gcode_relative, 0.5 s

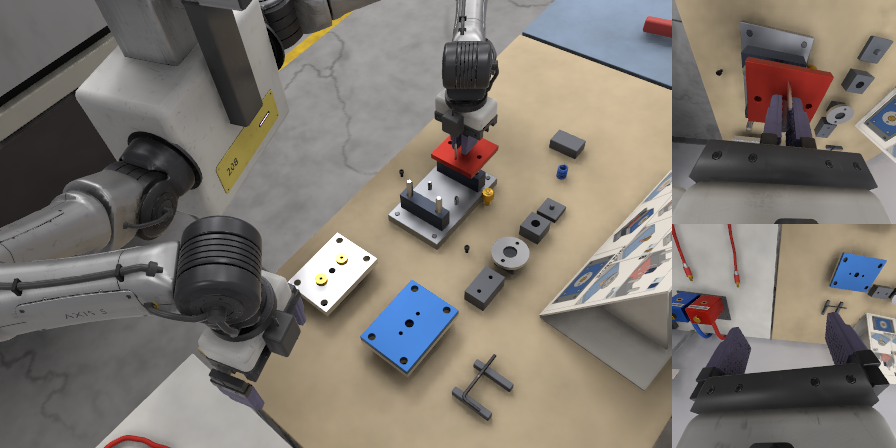R 388 -409 370, 0 0 -100, 0 100 0, 94. L 445 154 151, 0 0 -100, 95 -32 0, 10. Base. Camera 650 -594 967, -35 49 -80, 90 40 -15

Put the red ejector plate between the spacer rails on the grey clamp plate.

T2 G91 G1 X-25.7 Y-28.0 Z-37.5 A0.0 B0.0 C0.0 S7.0
